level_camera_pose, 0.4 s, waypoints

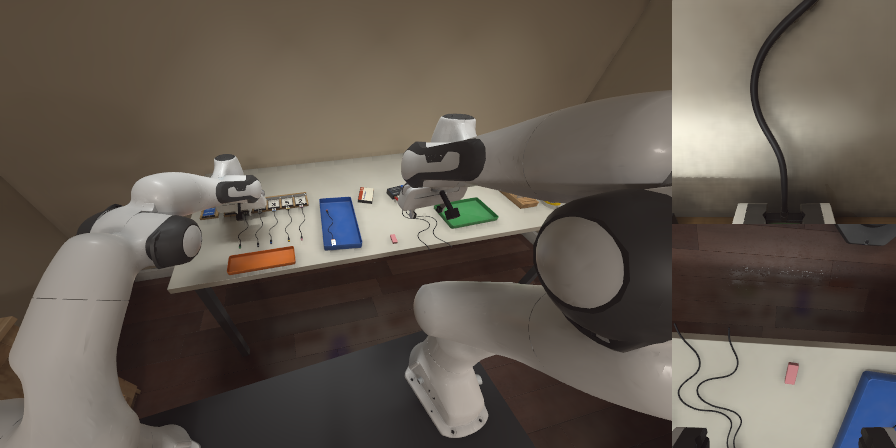R 278 481 573, 0 100 0, -96 0 -28, 80. L -401 700 820, -1 100 7, -98 0 -21, 17. Camera 720, 0 68 73, 100 0 0
R570620393500600500404500472080 L400675455499600507402500479017

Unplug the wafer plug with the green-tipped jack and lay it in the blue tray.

L401674450499600507402500479000
